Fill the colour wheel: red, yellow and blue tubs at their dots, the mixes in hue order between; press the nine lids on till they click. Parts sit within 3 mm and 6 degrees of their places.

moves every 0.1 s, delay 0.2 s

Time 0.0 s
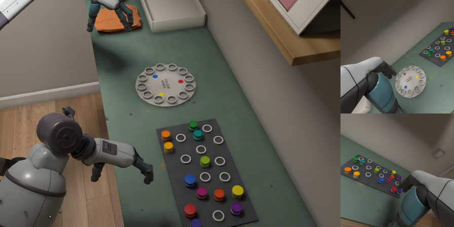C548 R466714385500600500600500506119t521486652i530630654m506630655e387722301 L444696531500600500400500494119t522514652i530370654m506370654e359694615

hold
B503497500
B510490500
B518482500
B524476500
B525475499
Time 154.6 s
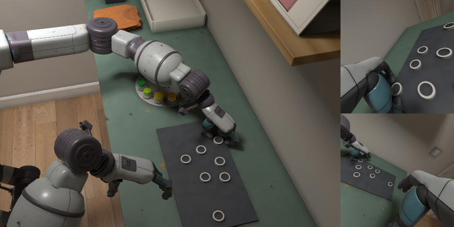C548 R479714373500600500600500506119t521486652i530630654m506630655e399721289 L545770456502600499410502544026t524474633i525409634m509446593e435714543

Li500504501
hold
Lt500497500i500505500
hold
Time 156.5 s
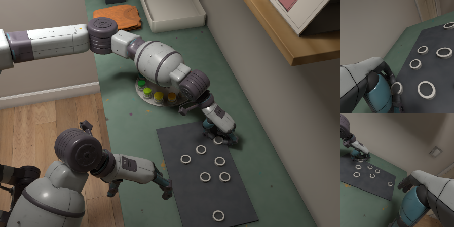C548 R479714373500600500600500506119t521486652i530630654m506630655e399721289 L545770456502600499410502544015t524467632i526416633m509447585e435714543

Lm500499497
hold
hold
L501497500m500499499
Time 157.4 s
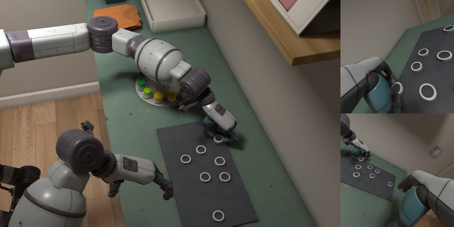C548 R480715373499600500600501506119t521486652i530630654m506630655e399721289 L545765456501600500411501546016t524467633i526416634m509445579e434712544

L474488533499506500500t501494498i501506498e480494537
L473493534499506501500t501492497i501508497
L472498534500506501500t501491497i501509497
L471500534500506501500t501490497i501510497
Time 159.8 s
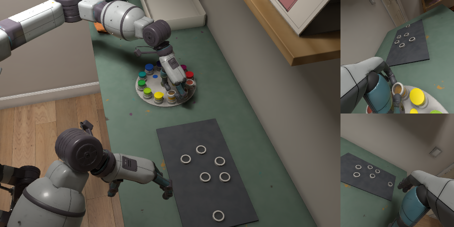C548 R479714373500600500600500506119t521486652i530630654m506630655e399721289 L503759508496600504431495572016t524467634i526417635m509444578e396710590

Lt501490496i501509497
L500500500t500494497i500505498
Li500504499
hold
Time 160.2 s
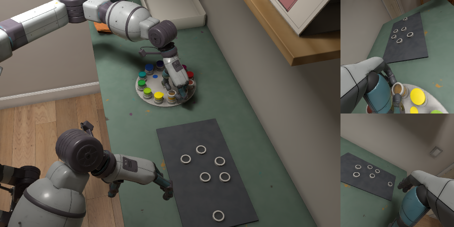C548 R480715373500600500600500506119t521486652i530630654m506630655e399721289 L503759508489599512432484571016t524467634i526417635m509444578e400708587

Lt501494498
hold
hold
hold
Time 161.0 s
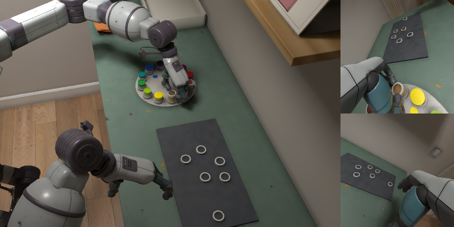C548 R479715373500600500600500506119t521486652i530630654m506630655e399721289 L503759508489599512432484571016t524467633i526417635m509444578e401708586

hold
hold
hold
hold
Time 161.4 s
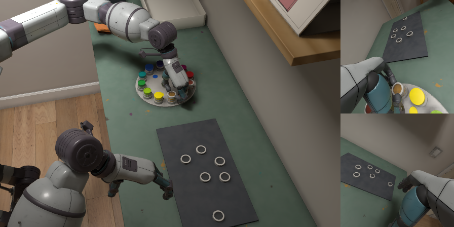C548 R479714373500600500600500506119t521486652i530630654m506630655e399721289 L503760508489599512432484571016t524467633i526417635m509444578e401708586

hold
hold
L500500501
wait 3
L500502500
L500503500t500496498i500503499
Lt500499500i500501500
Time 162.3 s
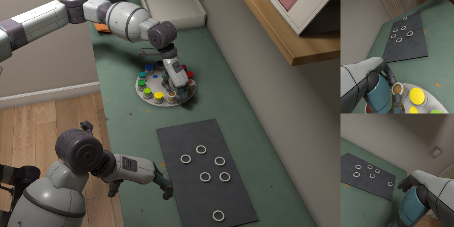C548 R479714373500600500600500506119t521486652i530630654m506630655e399721289 L503760508489599512432484571016t524467633i526417635m509444578e400708587

L500501500t500501500i500499500
hold
Lt500501500i500499500
Lt500502500i500499500
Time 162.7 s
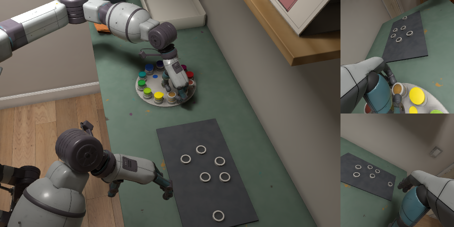C548 R479715373500600500600500506119t521486652i530630654m506630655e399721289 L503761508489599512432484571017t524467634i525416635m509444578e400709587

Lt500504500i499497500
Lt500506501i499494500m500501504
Lt500505500m500502509
Lm500502509
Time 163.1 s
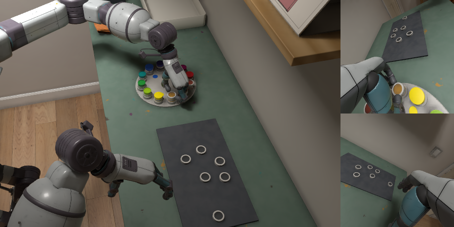C548 R479715373500600500600500506119t521486652i530630654m506630655e399721289 L503761508489599512432484571020t524469633i525414635m509444578e400709587

Lm500501509
Lm500500506
L500499499
L501491498m500499502e501493500
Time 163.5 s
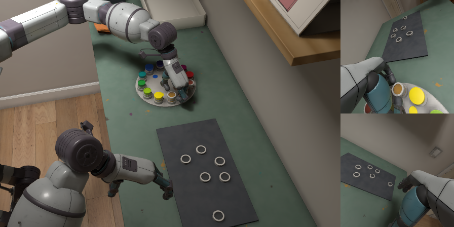C548 R479715373500600500600500506119t521486652i530630654m506630655e399721289 L503761508489599512432484571026t524474633i525409635m509446588e400709587

L502483494500498499500
L507481482499495498500m500500501
L512486469499493498500
L517492460498491498500e521495482
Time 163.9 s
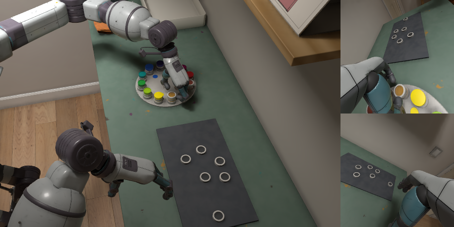C548 R480715373500600500600500506119t521486652i530630654m506630655e399721289 L503758507490599511431485571026t524474633i525409635m509445592e401706586

L519496456498490497500
L518498455498490496500
L518500454498490496500
L518500454498490496500e525498473
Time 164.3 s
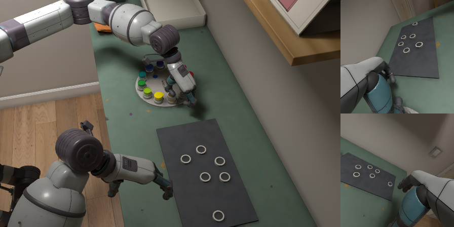C548 R480715373500600500600500506119t521486652i530630654m506630655e399721289 L510753491491599508422488561026t524474633i525409635m509446593e410705579

L518501454499490497500
L518501455499490496500
L518502455498490496500
L518505455498490496500e523502465
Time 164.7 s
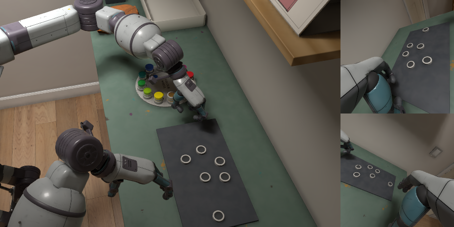C548 R479715373500600500600500506119t521486652i530630654m506630655e400722289 L518753471494600504413493549026t524474633i525409635m509446593e421705566

L517510457498490496500e520503467
L514516465499492496500
L510521476499493497500
L505519488499495498500
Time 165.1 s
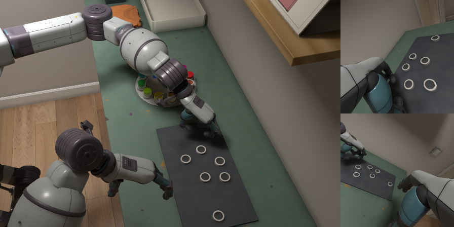C548 R479714373500600500600500506119t521486652i530630654m506630655e400721289 L526755452499600501407498536026t524474633i525409635m509446593e431706552

L501516497
L500509500500499499500
hold
hold
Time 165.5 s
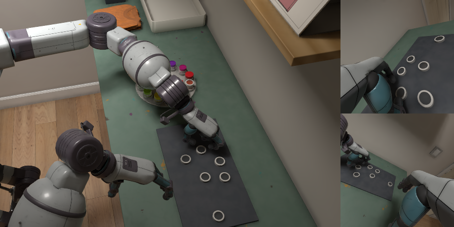C548 R480715373500600500600500506119t521486652i530630654m506630655e400721289 L529763445501600500404501529026t524474633i525409635m509446593e434710546

L500501500
hold
hold
L500505500
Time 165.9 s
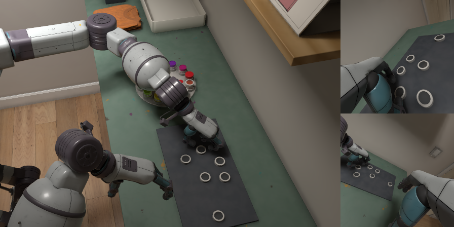C548 R479715373500600500600500506119t521486652i530630654m506630655e399721289 L529764445501600500404501528026t524474633i525409635m509446593e434711546

L500509500
L500512501
L500512501e499503501
L500512500e499503501
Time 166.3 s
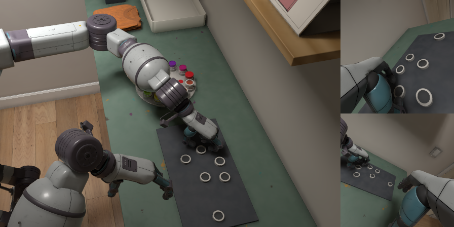C548 R479714373500600500600500506119t521486652i530630654m506630655e399721289 L529766445501600500404501528026t524474633i525409635m509446593e433712546

L500510500e499504500
L499508500
Lt500496500i500503500
L500508500t500495501i500504501
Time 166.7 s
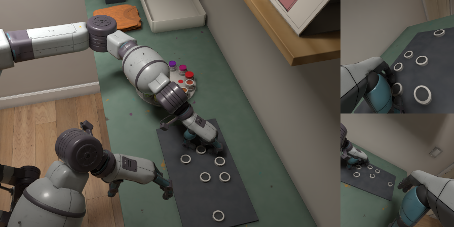C548 R479714373500600500600500506119t521486652i530630654m506630655e399721289 L529770445502600500404502528026t524474633i525409635m509446593e433713546

hold
Lt500495500i500504500
Li500505500
hold
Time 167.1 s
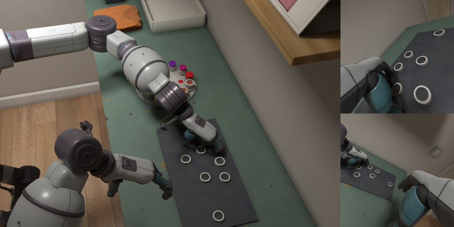C548 R479714373500600500600500506119t521486652i530630654m506630655e399721289 L529770445502600499404502528023t524472633i525410635m509446593e433713546

hold
Lt500497500i500504500
hold
Li500504501
Lt500497501i500504501
hold
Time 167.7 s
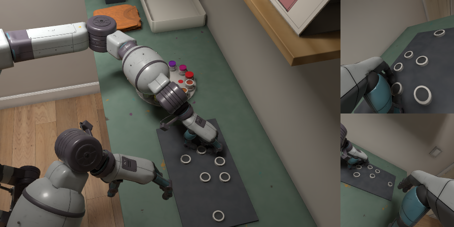C548 R479714373500600500600500506119t521486652i530630654m506630655e399721289 L529770445502600499404502528019t524469633i525413635m509446593e433713546

Lt500497500i500505500
hold
Lt500498500i500501500
Lt501497499i501504499m500500499
Lt501493498i501509498m500501496
Lt501489496i502513496
Lm500500496
Lt501489497m500500496
Lm500500496
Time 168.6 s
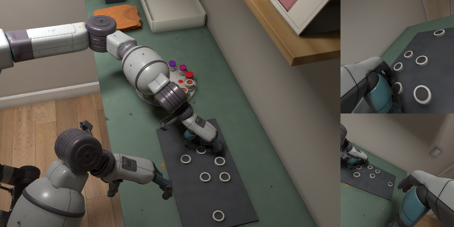C548 R479714373500600500600500506119t521486652i530630654m506630655e399721289 L529770445502600499404502528016t524467632i526416634m509446590e433714546

Lm500500496
hold
Lm500500496
hold
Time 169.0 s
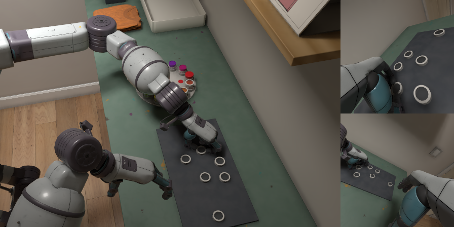C548 R479714373500600500600500506119t521486652i530630654m506630655e399721289 L529770445502600499404502528015t524467632i526416634m509446585e433714546

Lm500500497
Lm500499498
hold
Lm500498498
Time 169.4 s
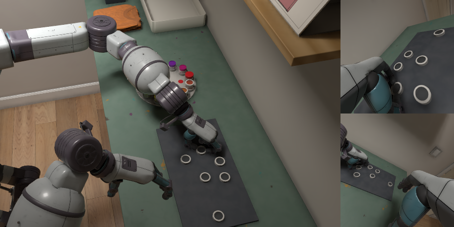C548 R479714373500600500600500506119t521486652i530630654m506630655e399721289 L529770445502600500404502528015t524467632i526416634m509446580e433714546

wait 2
L500497500
L499487500500500500500
L497476503500498500500
L494469508500496500500t501494499i501505499e498482508
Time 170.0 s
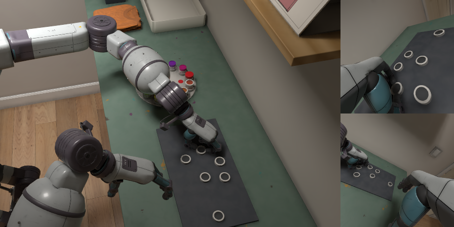C548 R479715373500600500600500506119t521486652i530630654m506630655e399721289 L529769445501600500404501528016t524467632i526416634m509444578e433713546

L486472518500495500500t500497500i500503501
L480480527500494500500t499508503i499496504m500502514
L485491521t499505503i499499504
L495498508500498501500t499501503i500502503
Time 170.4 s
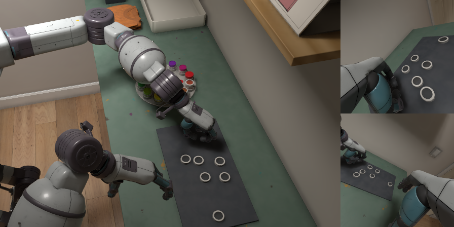C548 R479714373500600500600500506119t521486652i530630654m506630655e399721289 L524757450502600500403502522000t525456630i527427632m509444579e432708550

Lm500499504
Lt500494500i501505500
Lt500494500i500505500
Li500505500
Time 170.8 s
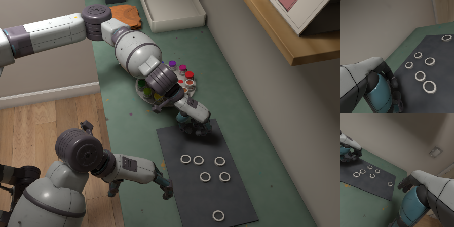C548 R480715373500600500600500506119t521486652i530630654m506630655e399721289 L522756454502600499402502519002t524459634i527428636m509446593e429707555

Lt500497500i501505500
L500500498500502500500t500503500i499495500
L502501492500507500500t500507500i499490500
L503502487500511500500t500510500i498487500
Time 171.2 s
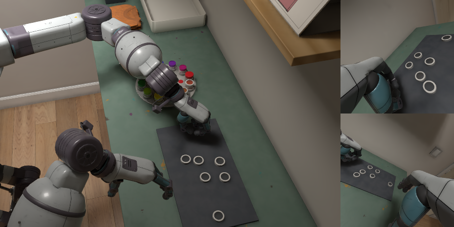C548 R479714373500600500600500506119t521486652i530630654m506630655e399721289 L522756454501600500402501520000t524454633i528433636m509445593e429707555

L503503486500513500500t500511500i499488500
L503502486500513500500t500511500i499489500
L503502486499513500500t500511500i499489499
L503502486499513500500
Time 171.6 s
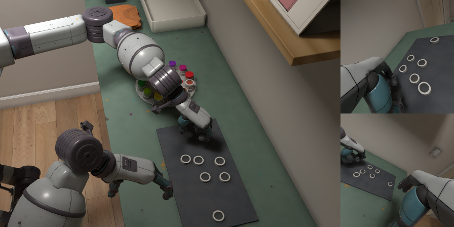C548 R479714373500600500600500506119t521486652i530630654m506630655e399721289 L523757449501600500407501536013t524465633i526418636m509445593e430708553

L503502486500513500500e505500491
L503502485500514500500e505499491
L503502486500514500500
L503503486499513500500
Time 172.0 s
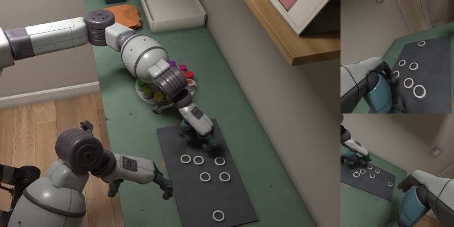C548 R479714373500600500600500506119t521486652i530630654m506630655e399721289 L524757442501600499415501553026t524474633i525409635m509445593e432709549

L503504486499513500500
L503505487500513500500
L502507488500513500500
L502509491500511500500
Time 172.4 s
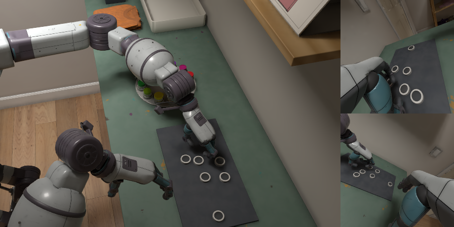C548 R479714373500600500600500506119t521486652i530630654m506630655e400721289 L525759436501600499428501570026t524474633i525409635m509445593e434710545

L501512495499506500500
L500510499
L499506501500500500500
hold
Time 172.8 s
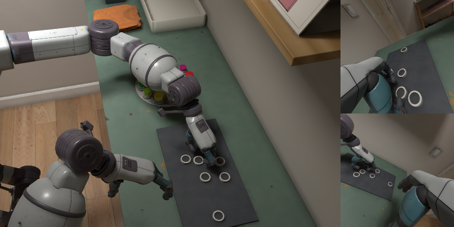C548 R480715373500600500600500506119t521486652i530630654m506630655e400721289 L526763433501600498438502578026t524474633i525409635m509445593e436714540

hold
L501505499e500499500
L501509499
L501512499
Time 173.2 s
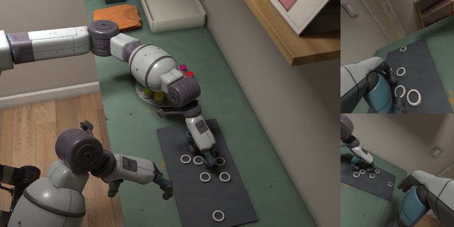C548 R479714373500600500600500506119t521486652i530630654m506630655e400721289 L526764433501600499438502578026t524474633i525409635m509445593e436715541

L500512500
L500512500
L500511500
L500507500
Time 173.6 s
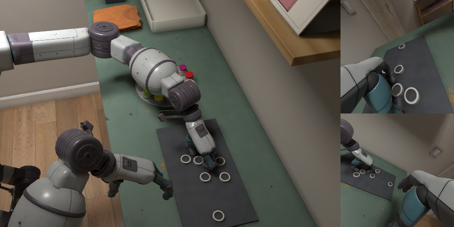C548 R479715373500600500600500506119t521486652i530630654m506630655e400722289 L526769433501600499438501578026t524474633i525409635m509445593e436716540

Lt500496500i500503501
Lt500495501i500504501
hold
Li500505500
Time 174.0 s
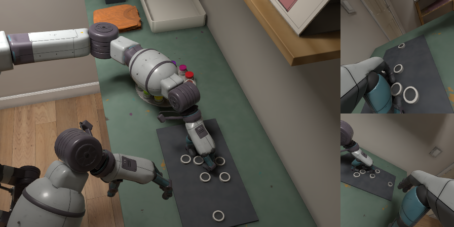C548 R479714373500600500600500506119t521486652i530630654m506630655e400722289 L526770433501600498438502578026t524474633i525409634m509445593e435717540

hold
hold
Li501504501
Lt501497500
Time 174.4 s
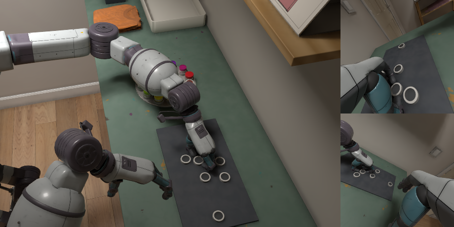C548 R479714373500600500600500506119t521486652i530630654m506630655e400722289 L526770433501600498438502578021t524471633i525413635m509445593e435717540

Li501504501
Lt500496500i500505500
Lt500501500i500501500
Lt500496499i500504499m500500498
Lt501491497i501509497m500501496
Lt502488496i502512496
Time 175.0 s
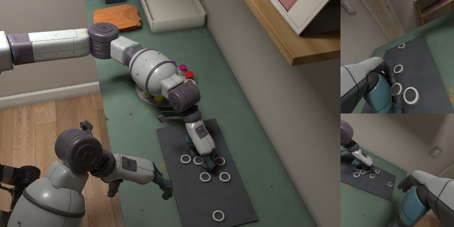C548 R479714373500600500600500506119t521486652i530630654m506630655e400722289 L526770433501600498438502578019t524470633i525415635m509445593e435717540

Lm500500496
Lt502488497i502511497m500500496
Lm500500496
Lt501489497m500500496
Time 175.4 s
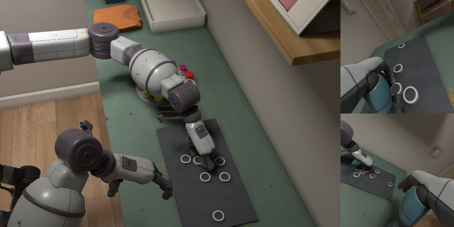C548 R479714373500600500600500506119t521486652i530630654m506630655e400722289 L526770433501600498438502578016t524468632i526417634m509446588e435717540

hold
Lm500500496
hold
Lm500500497
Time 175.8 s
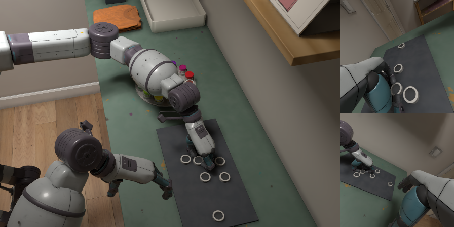C548 R479714373500600500600500506119t521486652i530630654m506630655e400722289 L526770433501600498438502578016t524467632i526417634m509446584e435717540

Lm500499497
hold
hold
L501497500
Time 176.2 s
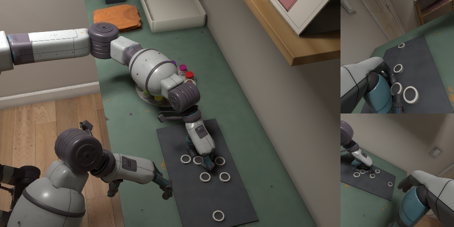C548 R479714373500600500600500506119t521486652i530630654m506630655e400722289 L526770433501600498438502578016t524467632i526417634m509445579e435717540

L500487500
L498475503500496500500e499484506
L494469509500492500500e497480512
L488472520500489499500e491482524
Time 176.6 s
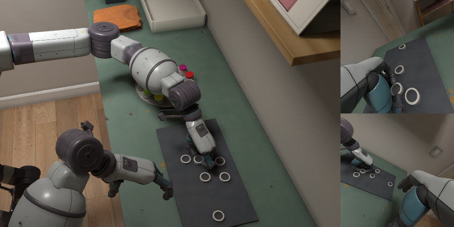C548 R480715373499600500600501506119t521486652i530630654m506630655e400722289 L526766433501600498437502578016t524467633i526417635m509445579e436717540

L482481529500487500500e484487534
L479488536500486500500e480491537
L478493537500486500500e478492537
L477497537500486501500
